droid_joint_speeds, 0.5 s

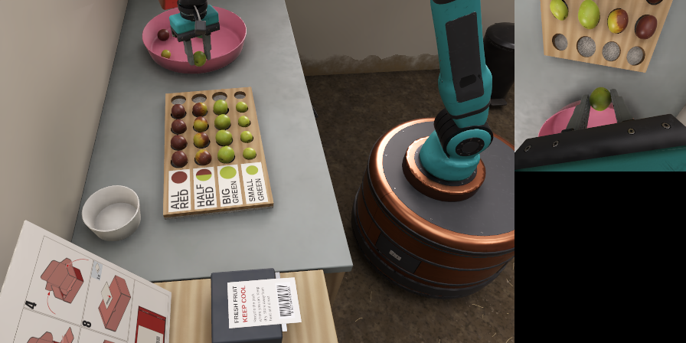R joints 1 19 82 0 79 59, 848 -13 96, 0 0 -100, 87 50 0, 37. Camera 703 902 721, -1 -64 -77, -100 1 0

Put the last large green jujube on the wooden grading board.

[-0.14, -0.09, 0.31, -0.01, -0.22, 0.14, 0.69]
